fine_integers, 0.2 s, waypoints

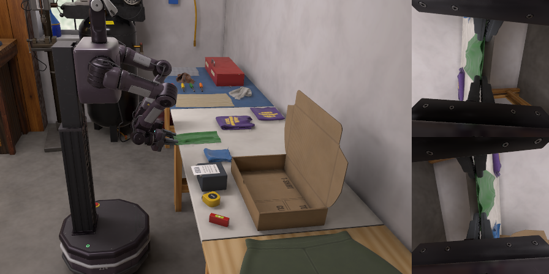R 409 -43 7, 94 20 -27, 27 0 96, 3. L 407 47 7, 95 -15 -27, -27 -1 -96, 3. Base. Camera 273 -1819 902, 15 89 -43, 99 -15 4
40943,-4263,677,13280,15530,12335,260,40673,4685,667,-13585,15110,-12003,275,0,0,0

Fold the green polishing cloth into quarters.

41126,-4162,1870,13845,16054,11932,0,40951,4776,1860,-14188,15603,-11654,194,7,-7,0
